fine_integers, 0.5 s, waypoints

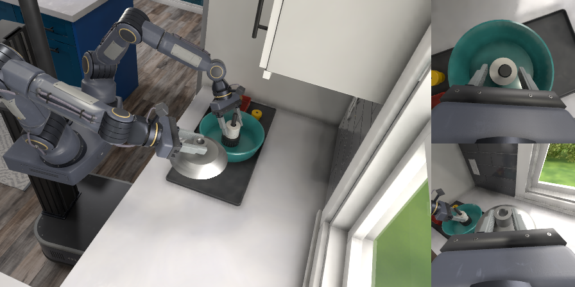R 593 -273 295, 85 38 -37, 41 -91 0, 37. L 652 53 84, 44 -28 -85, -54 -84 0, 68. Base. Camera 705 -914 955, -8 70 -71, 97 21 10
59267,-27323,29528,-23664,-5060,-16003,3698,65192,5283,8439,27683,-8194,7765,6812,0,0,0

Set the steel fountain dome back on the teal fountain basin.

61109,-16810,27070,-22512,-7053,-15149,2704,62144,9697,15952,27910,-7676,7882,6812,12,8,3
